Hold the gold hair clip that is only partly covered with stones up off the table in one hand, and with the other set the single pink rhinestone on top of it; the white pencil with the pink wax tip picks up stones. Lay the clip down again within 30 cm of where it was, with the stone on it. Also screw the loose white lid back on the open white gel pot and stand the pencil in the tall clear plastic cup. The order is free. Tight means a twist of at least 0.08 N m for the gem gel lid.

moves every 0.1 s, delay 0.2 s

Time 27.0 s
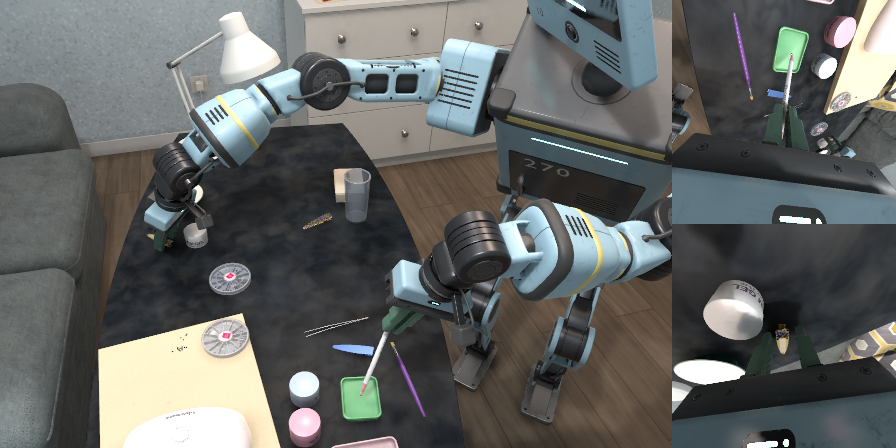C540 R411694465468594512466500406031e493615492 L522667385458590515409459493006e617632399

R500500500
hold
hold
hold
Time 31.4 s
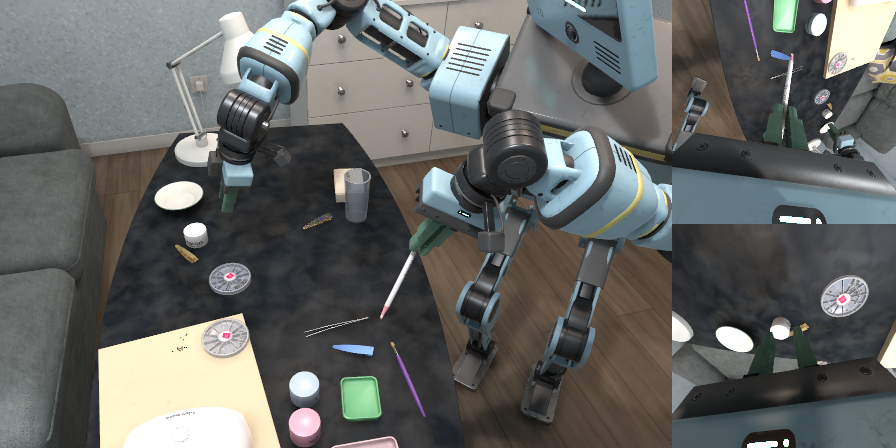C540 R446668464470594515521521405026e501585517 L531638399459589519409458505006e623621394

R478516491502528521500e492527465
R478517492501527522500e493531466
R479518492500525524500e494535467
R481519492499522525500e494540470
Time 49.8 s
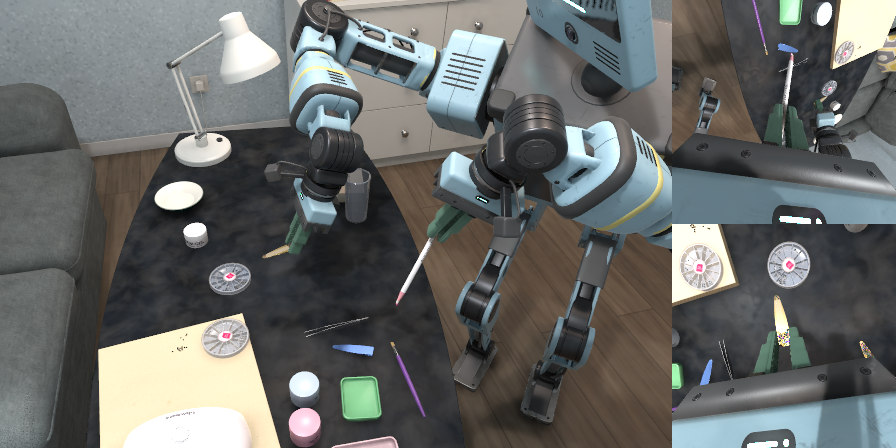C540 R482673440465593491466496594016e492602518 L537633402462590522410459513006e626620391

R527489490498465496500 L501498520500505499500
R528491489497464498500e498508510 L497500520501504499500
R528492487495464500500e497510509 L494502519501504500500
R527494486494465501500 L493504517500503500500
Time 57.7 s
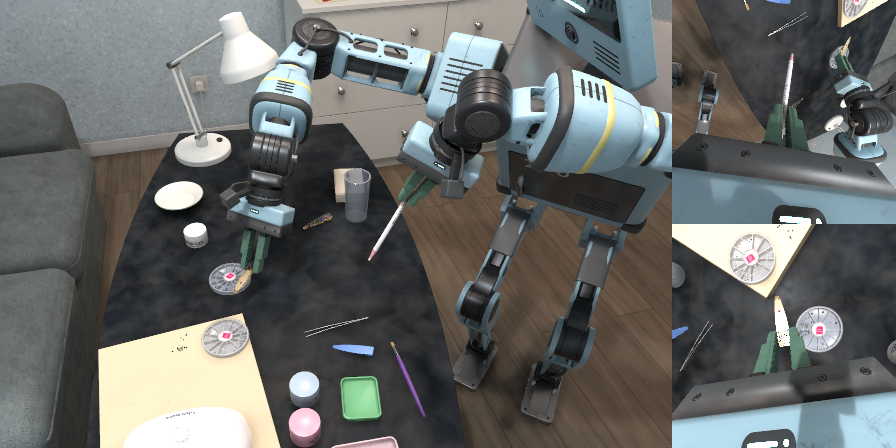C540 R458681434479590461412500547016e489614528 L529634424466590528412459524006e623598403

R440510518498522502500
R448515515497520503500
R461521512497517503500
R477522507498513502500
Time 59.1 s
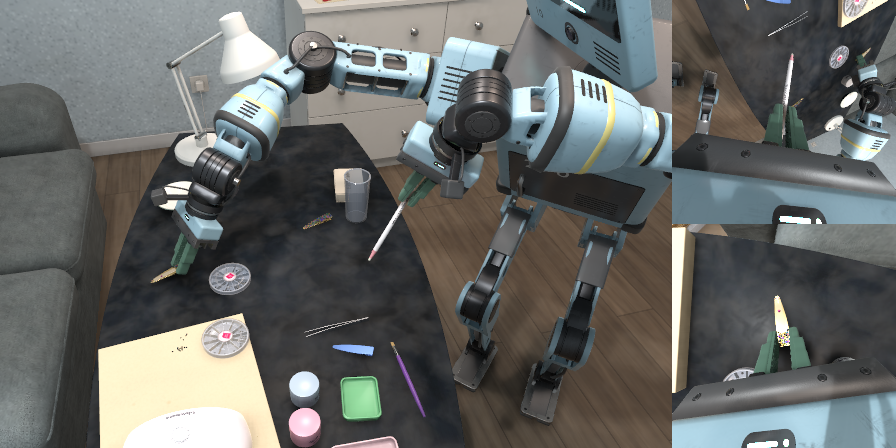C540 R423692444459587472444500583016e488618519 L529634424466590528412459524006e623598403

R500504500
R500504500
R500504500
R500504500
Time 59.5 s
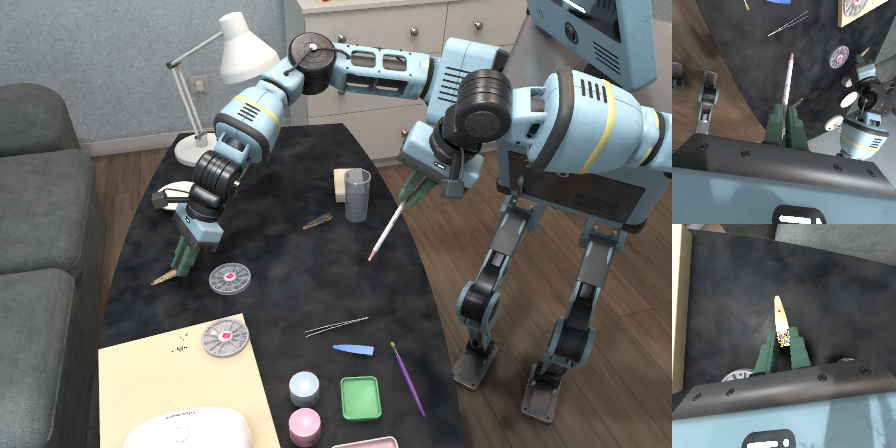C540 R423694444459587472444500583016e487619519 L529634424466590528412459524006e623598403

R500505500
R500500500
hold
hold
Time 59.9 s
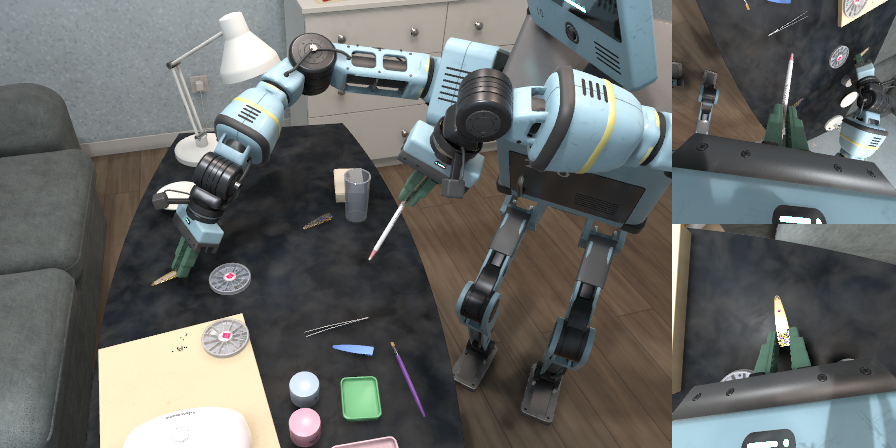C540 R423694444458586471444500583016e487619519 L529634424466590528412459524006e623598403

hold
hold
hold
R500500500500500500512
hold
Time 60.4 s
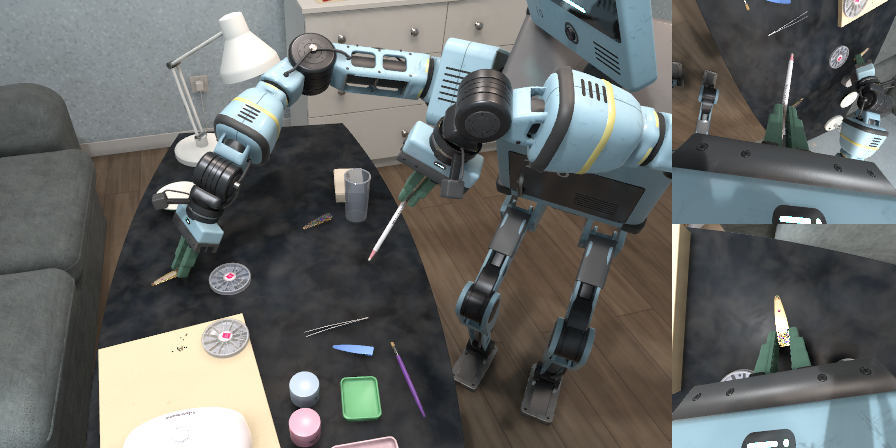C540 R423694444459587472444500583016e487619519 L529634424466590528412459524006e623598403

hold
hold
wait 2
R500484500499501499504 L498500500499509505500
R502467500498504496500 L496499500498518511500
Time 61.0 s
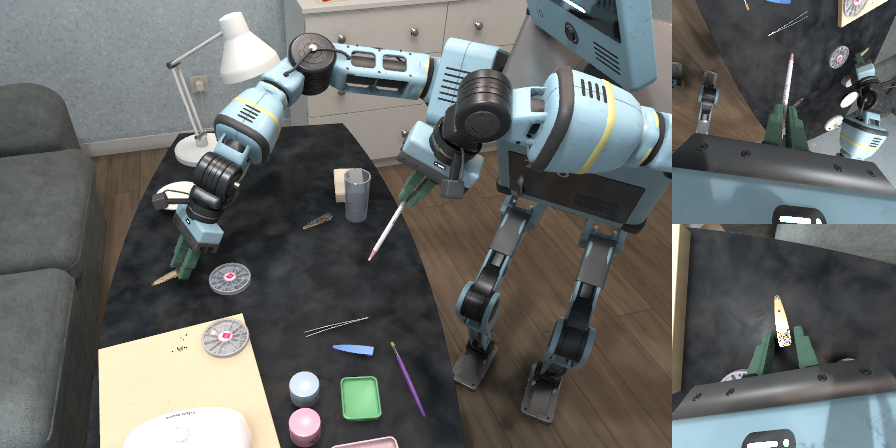C540 R423694444459587472444500583028e487619519 L529634424466590528412459524006e623598403

R511455497495512488500 L495499499497524516500
R521451495492521481500 L493498498496528519500
R528453493492525477500 L491498497495528521500
R532456493493526475500 L490498497494528523500
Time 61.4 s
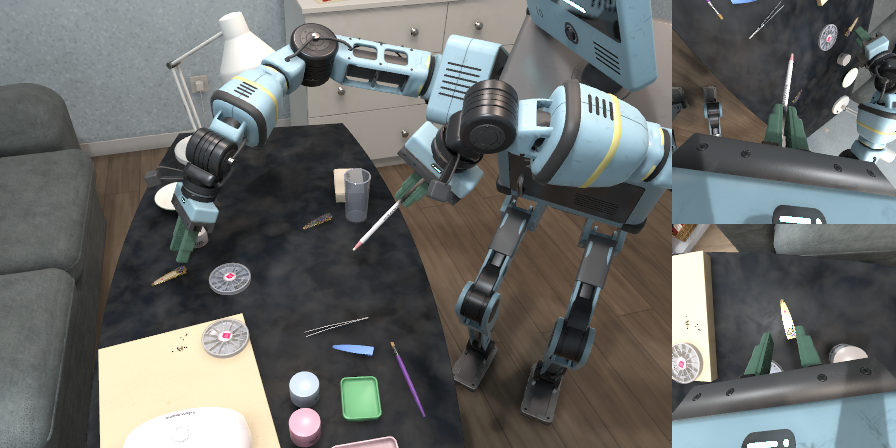C540 R427680443466590472455511589032e488615521 L527634424459584535431446548006e624601399

R535457493495527475500 L490498497493528524500
R536459492497527475500 L490498497492527525500
R537461492499528475500e505486490 L490498497491525526500
R538462492501528475500e505488490 L490498497491524527500
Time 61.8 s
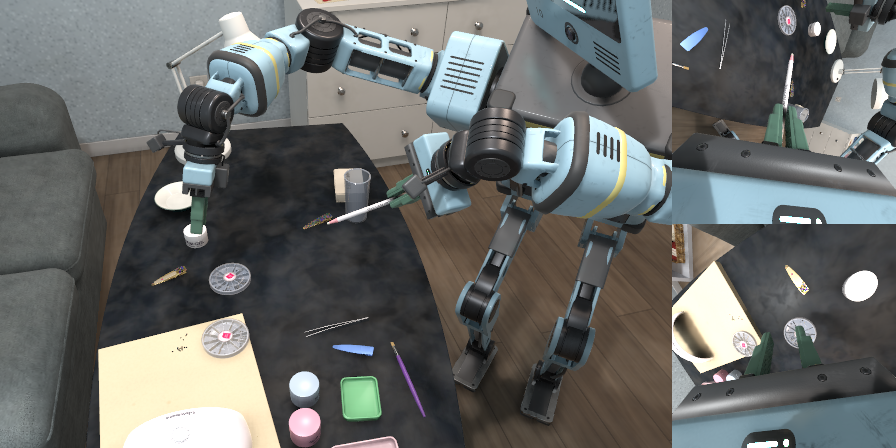C540 R442659440491596472505528596032e491605519 L522633422449571548484437576006e625613394

R538463492503527476500 L490498496490523527500
R539463492504527476500 L490498497489522528500
R540464493506528476500 L490498497489520529500
R540466493508528476500 L490498496488519530500
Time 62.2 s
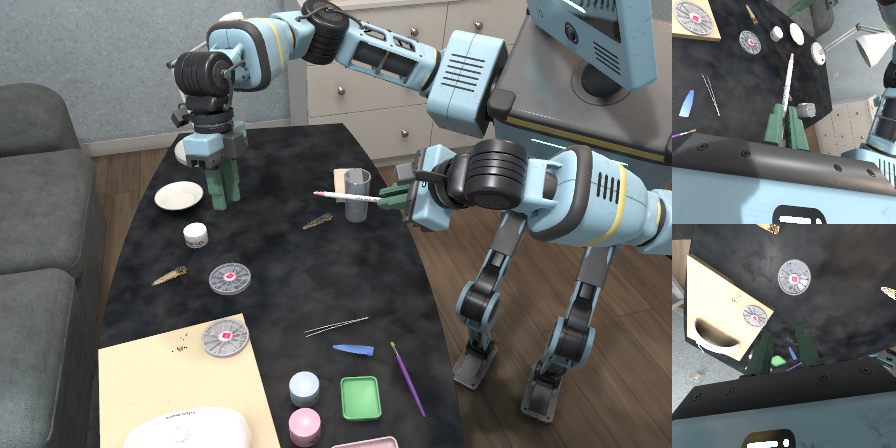C540 R457644437512596474545518587032e492601516 L518633421442559557528449581006e624621393

R540469493510526477500 L491498496488518531500
R540470493512526477500 L491497496487516531500
R540472494514526477500 L491497496487514531500
R539474495515525478500 L492497496487513531500
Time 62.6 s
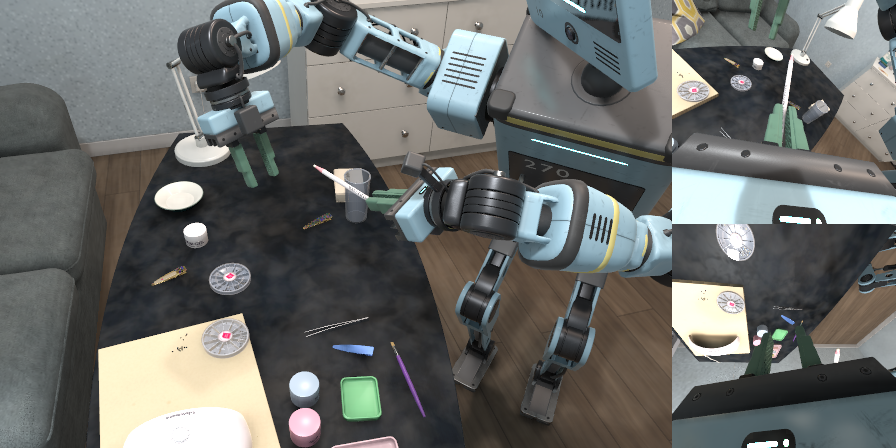C540 R474630434535591477577486562032e496595511 L514632419437542565566484574006e622630394

R537480496516522479500 L493498497488511531500
R534486497516520481500 L494498498488509528500
R527494499514516484500 L495498498490507524500
R520500501511512488500 L497498499492505518500
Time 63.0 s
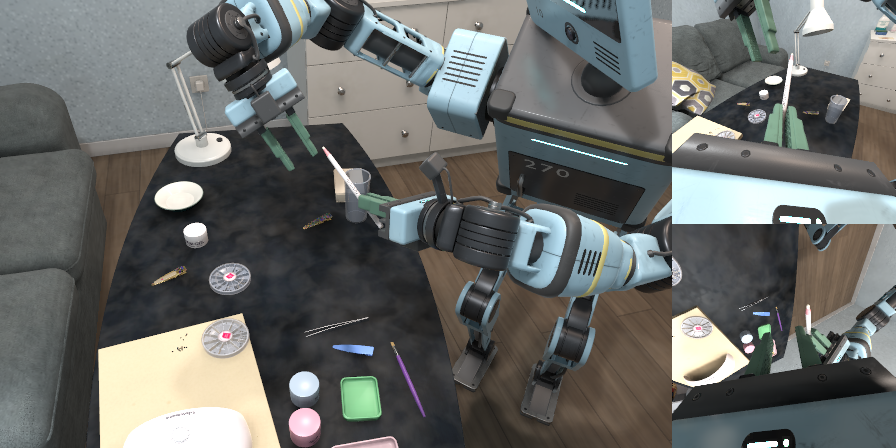C540 R490620432555581481583450527032e498590508 L511631418434525570575529560006e619638397

R510503502507506493500 L499499499496502510500
hold
R500500500 L500500500
hold
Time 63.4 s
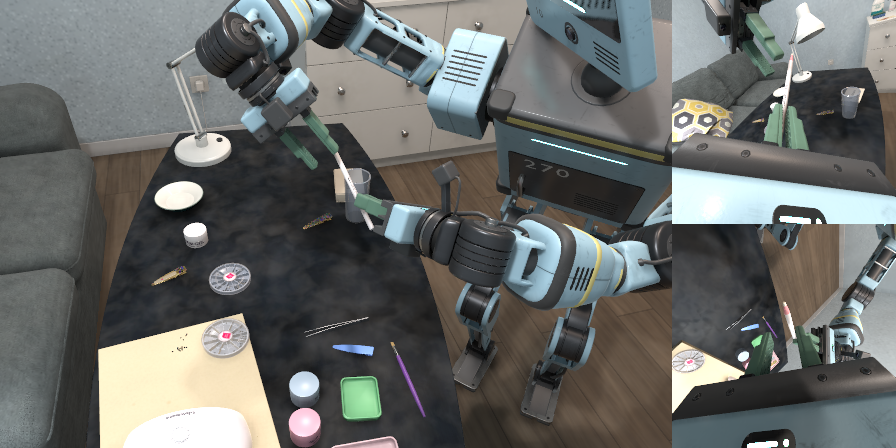C540 R497619432564575484577436507032e498590509 L510630417433517572569550552006e618641399

hold
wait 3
R509508501500500500492
R518516503
R518517504
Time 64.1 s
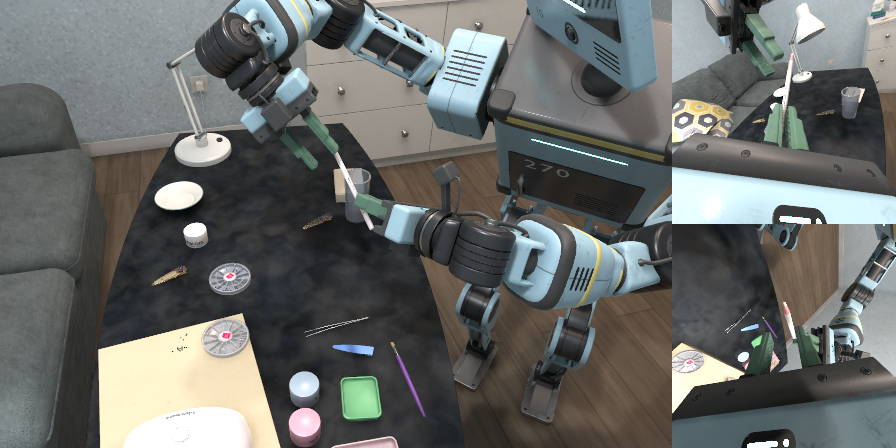C540 R498620432564575484577436507032e498590508 L510630417433518572569550552006e618641399

R513513504
R507508502
hold
R500500500
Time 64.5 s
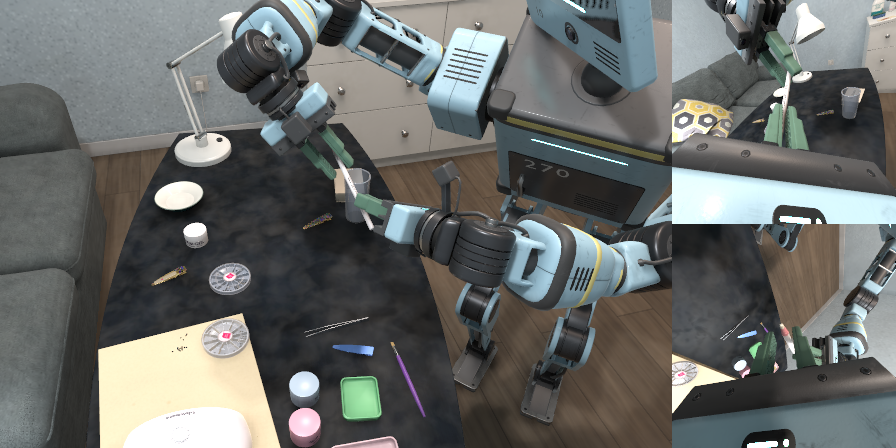C540 R504626434564575484577436507024e497591514 L510630417433518572569550552006e618641399

R500500500499500500476
hold
hold
hold
R498501500501501501500
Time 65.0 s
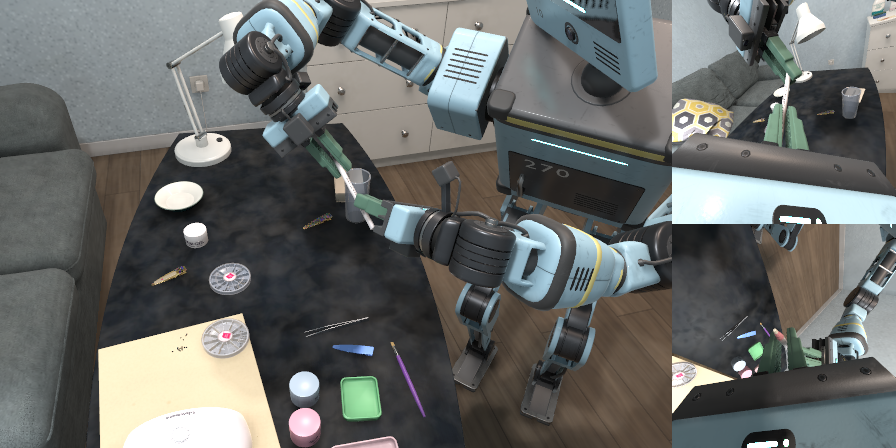C540 R505626434564575484577436508008e497591515 L510631417433518572569550552006e618641399

hold
hold
L500500500
hold
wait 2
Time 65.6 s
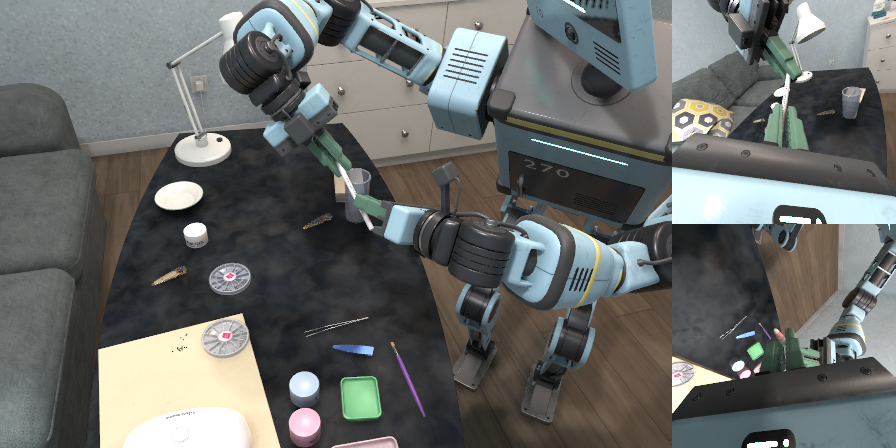C540 R505626434564575484576436508006e497591515 L510631417433517572569550552006e618641399

L501499500500500500520
hold
hold
hold
hold
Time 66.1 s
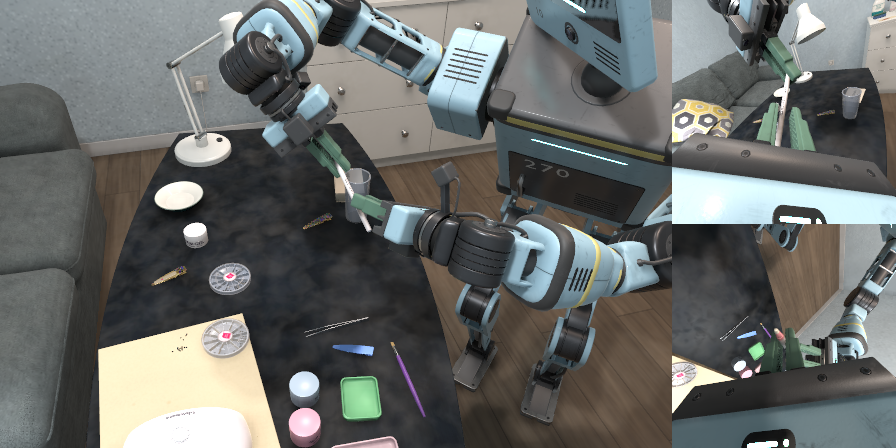C540 R505626434564575484577437507006e497591515 L510631417433517572569550552025e618641399

L509491498
L521479496499501500500
L530472490
L534473485500500500527
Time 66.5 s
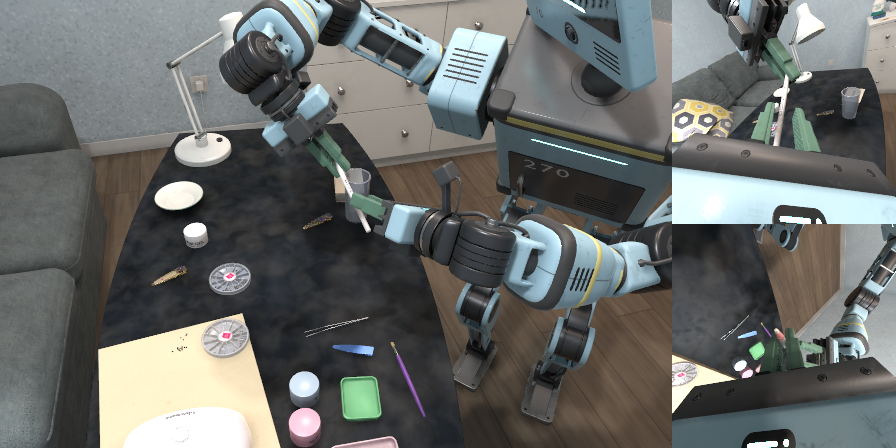C540 R504627434564576484577437507006e497591515 L511629417433517572569550552026e619642398

R495490500503506499500 L532479484
R487477501508515498500 L525486486
R485471508513525497500 L514493492
R488473517516532495500 L505497497
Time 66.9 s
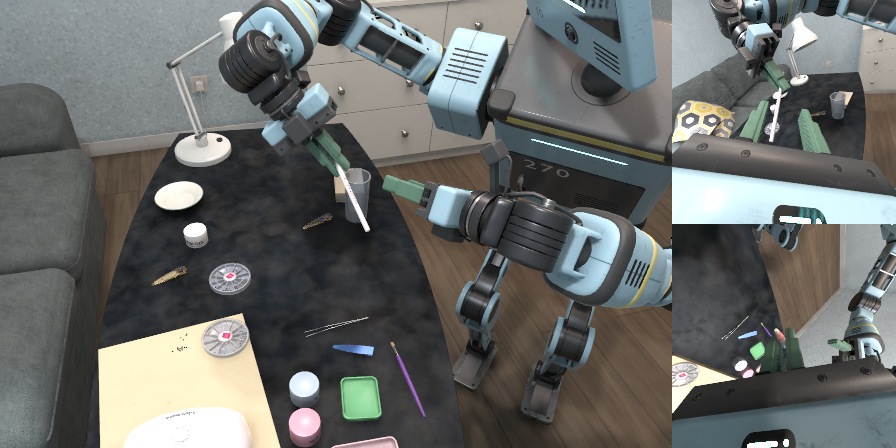C540 R504625434564575483577436503006e497590515 L524619412433518572569550552050e629640389

R493480525517536493500
R497486530518537491500
R502491533518537490500 L500501500
R504495535517537489500
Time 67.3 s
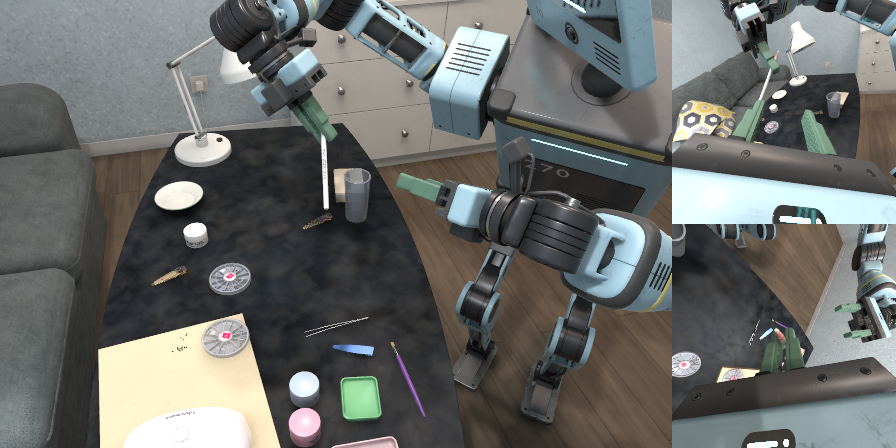C540 R499614440559576473563435457006e501585524 L528617409433518572569550552053e632640387

R506499536516536488500
R508502535515535487500
R509504532513532488500e509518544
R509506528511527489500e502530538
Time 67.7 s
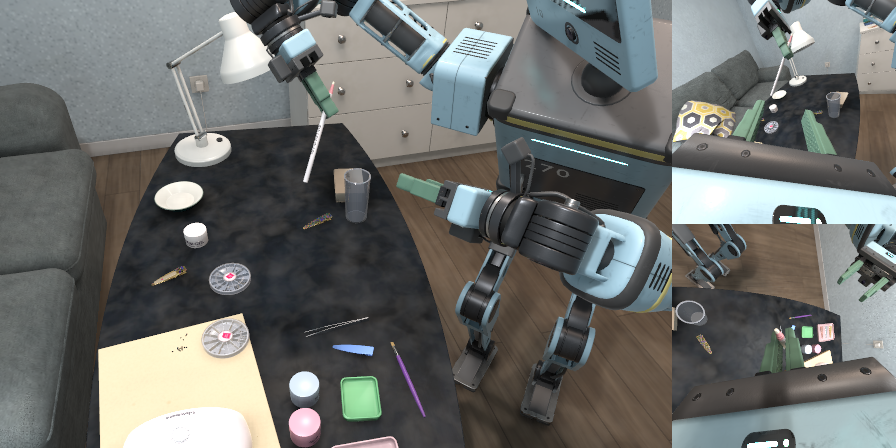C540 R500612455553575461518445419006e504587545 L528617409433518572570550552053e632640387

R509507526510524489500e498536531
R509508524509522489500e504529529
R510510523508521490500 L500500500
R511512523507520490500
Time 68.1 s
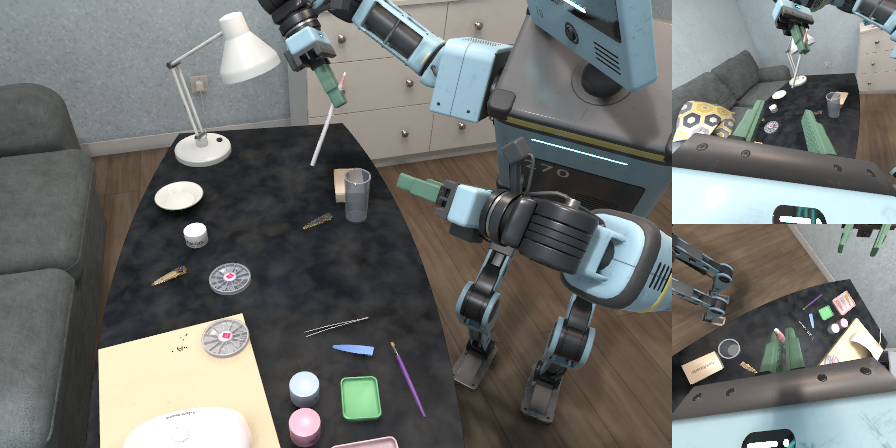C540 R504614468547574452473460412006e506598562 L528617409433518572570550552053e632640387

R511514524508521489500
R515523526508523487500
R519531527508524486500
R518531521506520489500
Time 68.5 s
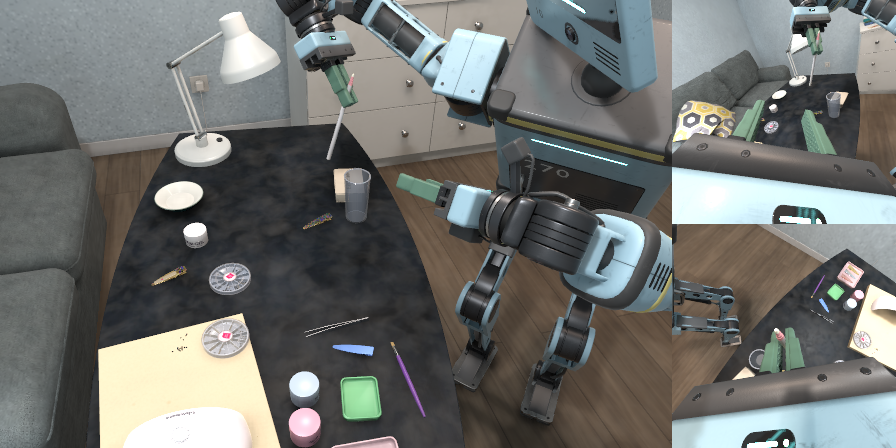C540 R508619478543572446441477423006e515601575 L528617409433518572570550552053e632640387

R514526513504513493500
R508516506502506496500
hold
hold
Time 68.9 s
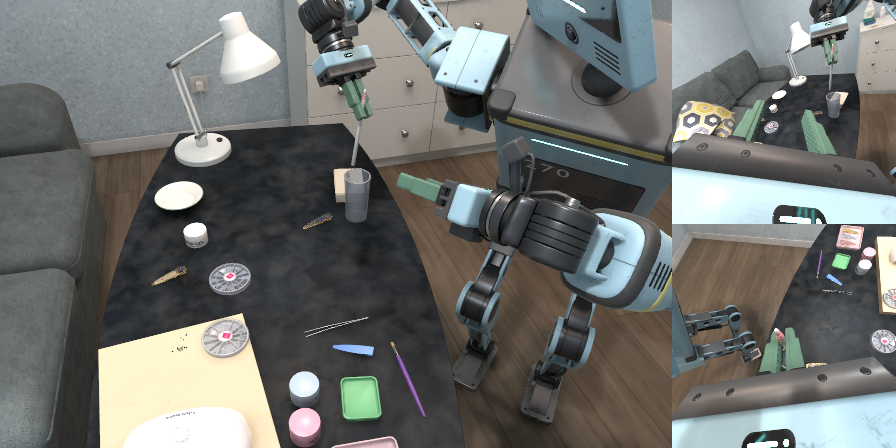C540 R515632486538571440419494442006e533598586 L528617409433518572569550552053e632640387

hold
hold
hold
R500516500
R500532501
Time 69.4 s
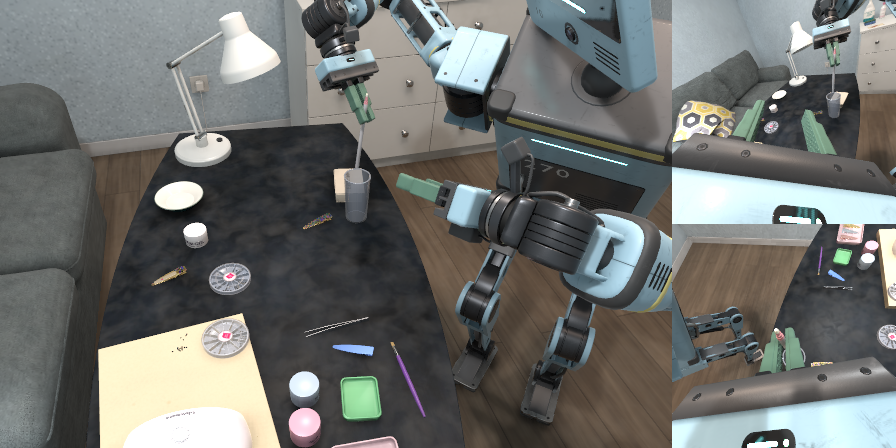C540 R516633487538570440418495443006e534598587 L528617409433518572570550552053e632640387

R500542501e495508501
R500546501e492509499
R501545500e491507498
R500540500e491505497
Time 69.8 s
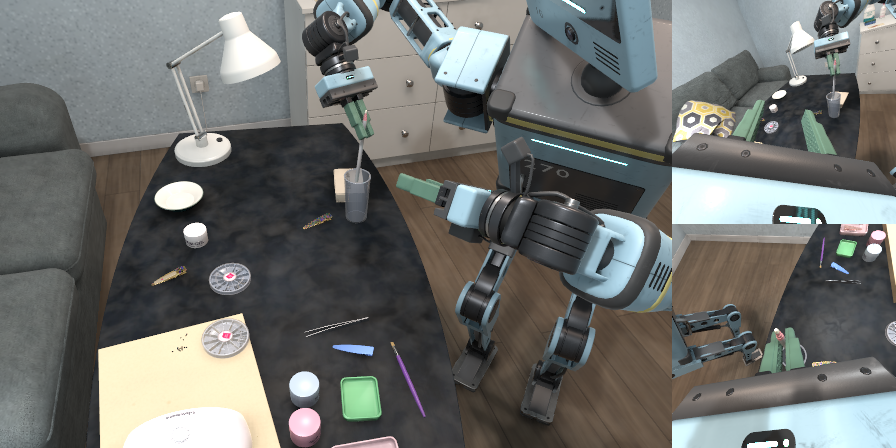C540 R516644487538570440418495443006e533600587 L528617409433518572569550552053e632640387

R500531500e492504497
R500522500e494503497
R500511501
hold
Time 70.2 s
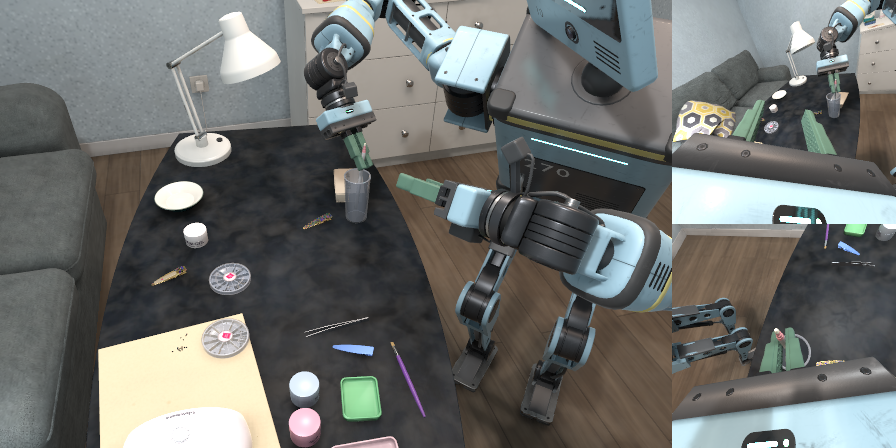C540 R516662487538570440418495443006e529603586 L528617409433518572569550552053e632640387

hold
hold
R500500500500500500518
hold
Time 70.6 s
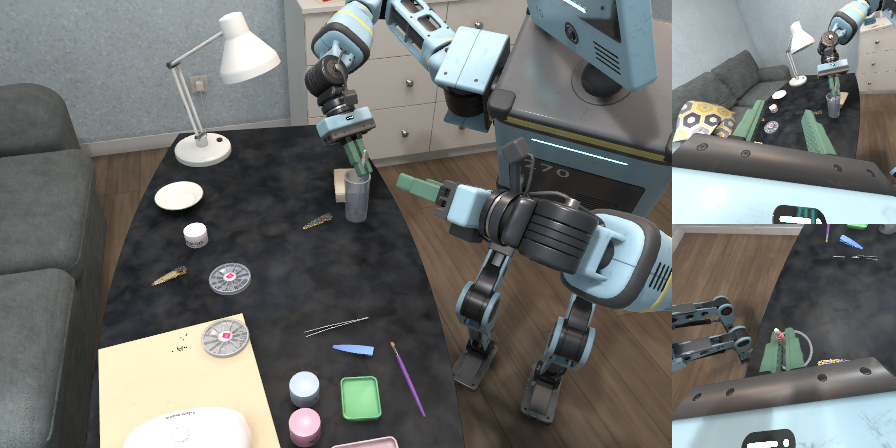C540 R516664487537571440418495443006e528603586 L528617409433518572569550552053e632640387

hold
hold
R499498501
R494491508
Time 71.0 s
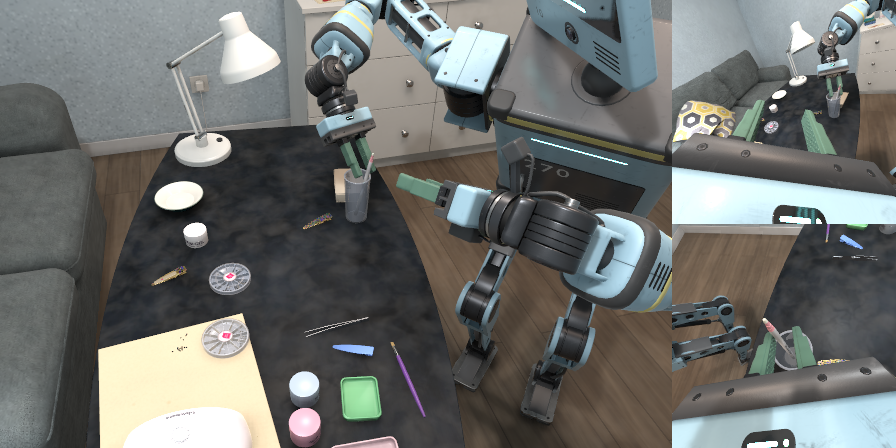C540 R516664487537571440418495443024e528603586 L528617409433518572569550552053e632640387

R489483516
R486474521501500500500
R486468522501500500525e516498507
R488466518
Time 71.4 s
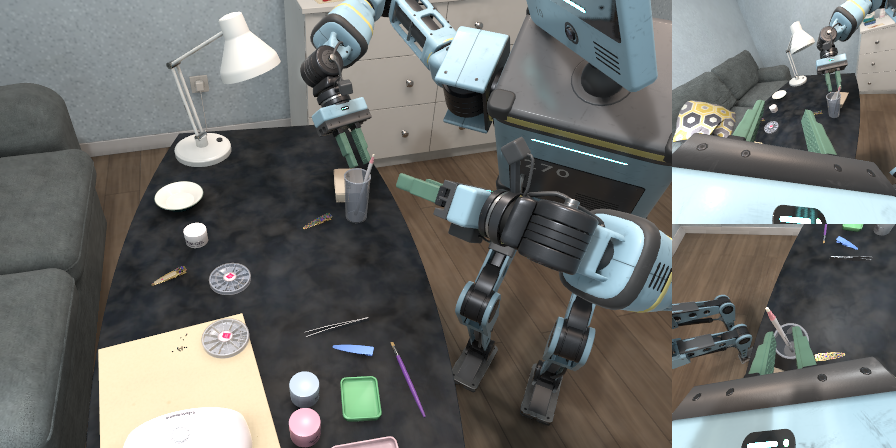C540 R513659492537571440418495443024e531602587 L528617409433518572570550552053e632640387

R491468512500500500540
R495474507500500500528
R498481504
R499490501
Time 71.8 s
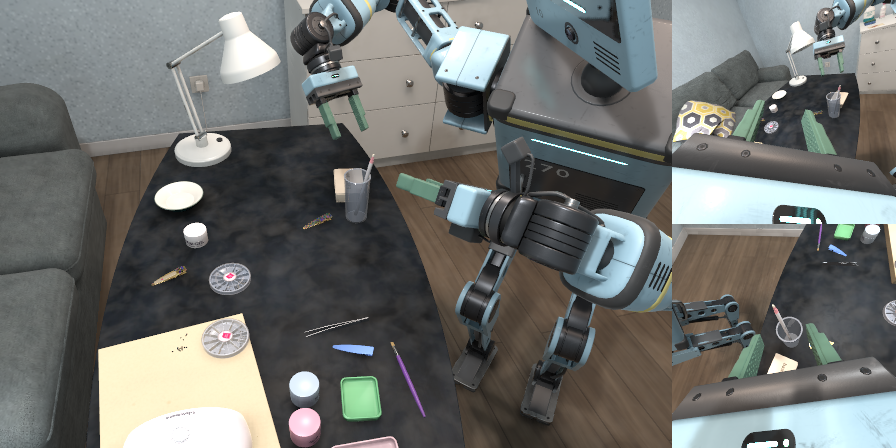C540 R508645499537571440418495443067e537600590 L528617409433518572569550552053e632640387

R499497500
hold
R500500500
hold
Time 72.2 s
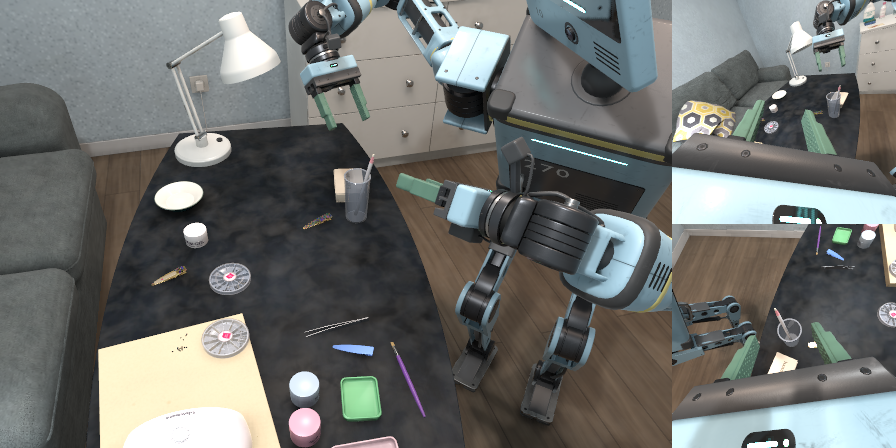C540 R508641500537571440418495443074e538599590 L528617409433518572570550552053e632640387

hold
hold
hold
hold
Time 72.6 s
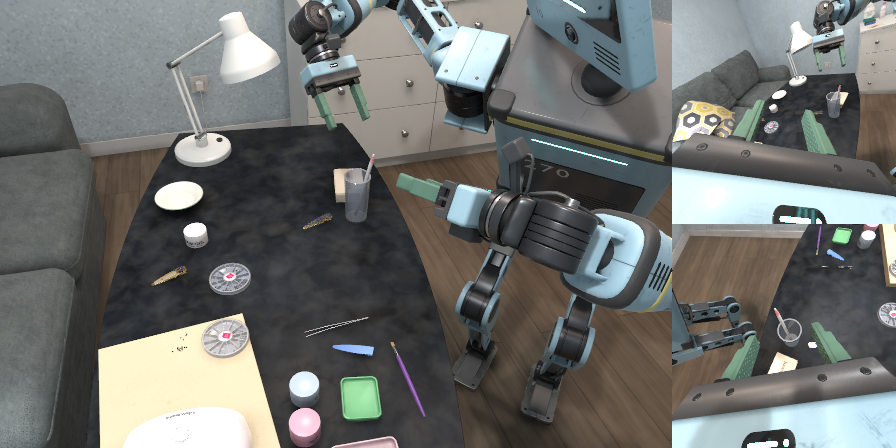C540 R508641500537571440418495443074e538599590 L528617409433518572569550552053e632640387

hold
hold
hold
hold
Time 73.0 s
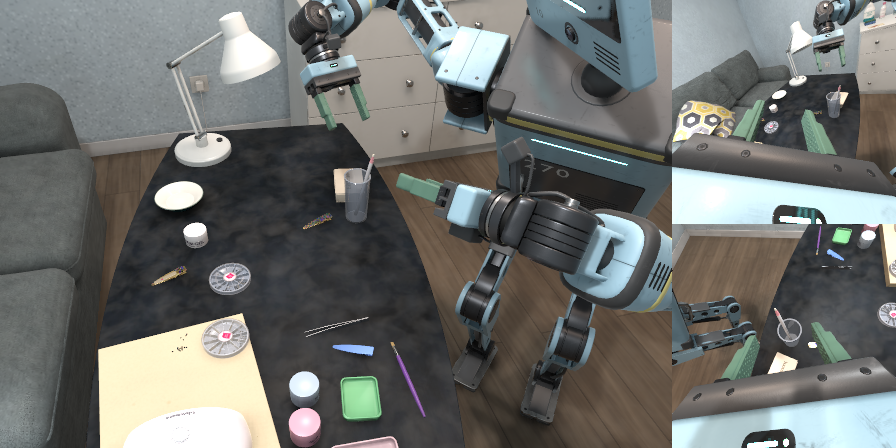C540 R508641500537571440418495443074e538599590 L528617409433518572569550552053e632640387

done
